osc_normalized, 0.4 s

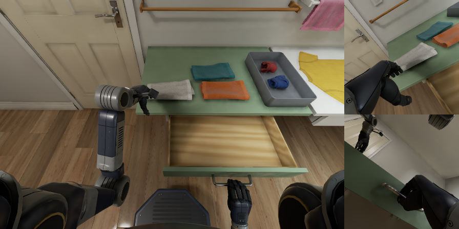R 209 -248 711, 97 0 -23, 23 1 97, 0, tips 15 43 123, 17 54 125, 5 52 124, -13 56 121, -28 59 109. L 489 102 905, 8 -21 -98, -100 0 -8, 72, tips 15 -3 125, 21 -91 126, 4 -91 125, -13 -91 122, -28 -92 108. Base. Head 0 55. Camera 104 0 1381, 57 0 -82, 0 -100 0

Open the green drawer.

[-0.062, 0.000, 0.000, 0.000, 0.000, 0.000, 0.99, 0.000, 0.000, 0.000, 0.000, 0.000, 0.000, 0.000, 0.000, 0.000, 0.000, 0.000, 0.000, 0.000, 0.000, 0.000, 0.000, 0.000, 0.000, 0.000, 0.000, 0.000, -0.52, 0.000, 0.000, 0.000, 0.000, 0.000, 0.000, 0.000, 0.000, 0.000, 0.000, 0.000, 0.000, 0.000, 0.000, 0.000, 0.000, 0.000, 0.000, 0.000, 0.000]
